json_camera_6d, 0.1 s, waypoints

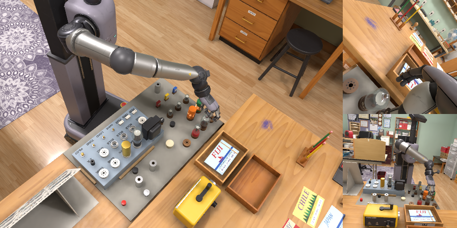R 158 -3 1183, -11 55 83, 75 59 -30, 56, tips 13 5 105, 19 73 106, 6 74 105, -8 34 55. Base. Camera 1089, 11 -56 -82
{"arm": {"position": [0.158, -0.003, 1.183], "rotation": [0.657, -0.584, 0.477, 0.746, 0.594, -0.300], "gripper": 0.056, "thumb": [0.013, 0.005, 0.105], "index": [0.019, 0.073, 0.106], "middle": [0.006, 0.074, 0.105], "ring": [-0.008, 0.034, 0.055]}, "base": [0.000, 0.000, 0.000]}

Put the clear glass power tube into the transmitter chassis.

{"arm": {"position": [0.158, -0.003, 1.183], "rotation": [0.656, -0.584, 0.478, 0.747, 0.594, -0.300], "gripper": 0.056, "thumb": [0.013, 0.005, 0.105], "index": [0.019, 0.073, 0.106], "middle": [0.006, 0.074, 0.105], "ring": [-0.008, 0.034, 0.056]}, "base": [0.000, 0.001, 0.000]}
